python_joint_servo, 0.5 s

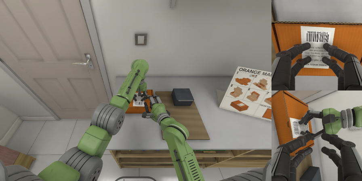R joints -13 -66 71 101 19 -44 17, 502 -77 1037, 89 30 -35, 40 -13 91, 21, tips 18 -18 146, 18 18 147, -18 19 147, -18 -19 146. L joints -23 31 53 17 45 -126 -23, 599 -22 945, -1 0 -100, 1 100 0, 27, tips 18 21 147, 18 -22 147, -18 -21 147, -18 21 146. Torso joints 717. Base. Head 0 48. Camera 111 -1 1562, 67 0 -75, 0 -100 0
right.servo_j([-0.231, -1.145, 1.246, 1.765, 0.338, -0.759, 0.304])
right.gripper.move(0.021)
right.move_thumb(0.018, -0.018, 0.146)
right.move_index(0.018, 0.018, 0.147)
right.move_middle(-0.018, 0.019, 0.147)
right.move_ring(-0.018, -0.019, 0.146)
left.servo_j([-0.398, 0.539, 0.924, 0.293, 0.782, -2.198, -0.404])
left.gripper.move(0.027)
left.move_thumb(0.018, 0.021, 0.147)
left.move_index(0.018, -0.022, 0.147)
left.move_middle(-0.018, -0.021, 0.147)
left.move_ring(-0.018, 0.021, 0.146)
torso.move(0.717)
base.move(0.000, 0.000, 0.000)
head.move(-0.002, 0.839)

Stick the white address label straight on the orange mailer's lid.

right.servo_j([-0.230, -1.145, 1.247, 1.765, 0.340, -0.761, 0.304])
left.servo_j([-0.418, 0.384, 1.073, 0.341, 0.835, -2.282, -0.330])
left.move_thumb(0.018, 0.022, 0.148)
